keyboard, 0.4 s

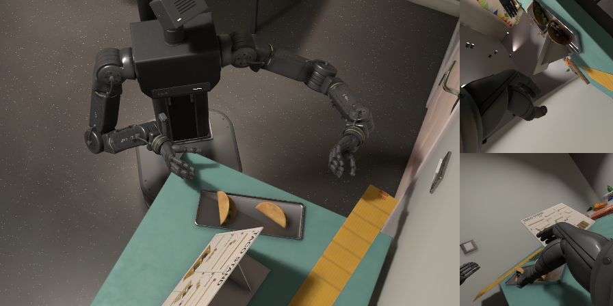R -100 1482 833, 97 5 -22, -19 -39 -90, 81, tips 13 -10 103, 18 89 104, 3 90 105, -11 90 102, -24 88 86. L 337 1448 774, 15 -6 -99, 98 17 14, 25, tips 13 -21 104, 18 -59 105, 3 -59 105, -10 -59 102, -23 -60 92. Base. Camera 1592, 0 87 50, 100 0 0

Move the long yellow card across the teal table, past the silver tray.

L> d15 f44 s3 k5 e1 j26
